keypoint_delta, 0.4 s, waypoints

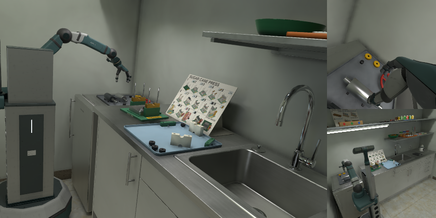R -286 354 2122, -2 100 3, 85 0 53, 74, tips 16 3 125, 21 91 125, 4 93 125. Base. Camera 1371, 3 25 97, 99 -12 0

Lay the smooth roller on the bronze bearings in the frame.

R502582498504501503497501498t500500500i500500500m500497500 B500500500
